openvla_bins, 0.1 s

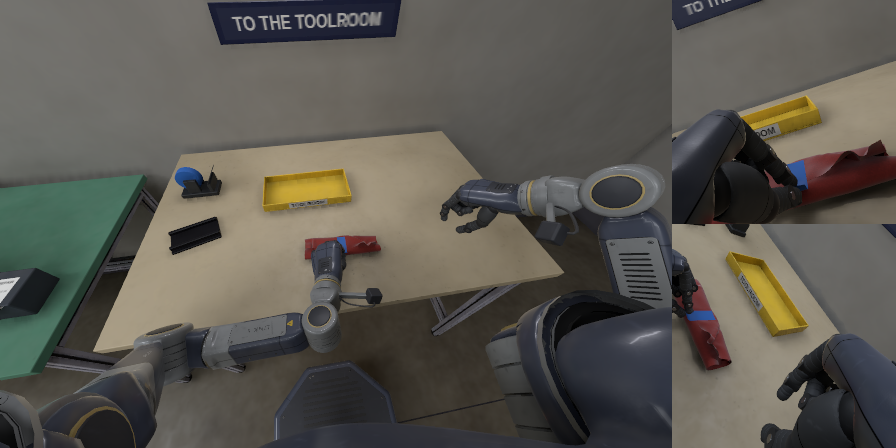R 261 -4 499, -13 52 85, -70 -65 29, 13, tips 15 27 124, 15 67 125, 7 44 74, -10 40 66, -21 39 60. L 17 80 618, 27 2 96, 24 97 -9, 0, tips 15 -39 126, 16 -53 126, 6 -43 72, -10 -40 65, -21 -39 58. Base. Head -9 52. Camera 571, 0 -62 -78

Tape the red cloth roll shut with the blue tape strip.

128 128 128 128 128 128 36 128 128 128 128 128 128 128 128 128 128 128 128 128 128 128 128 128 129 114 130 129 0 128 129 128 128 127 128 128 128 128 128 128 128 128 128 129 128 128 128 128 128
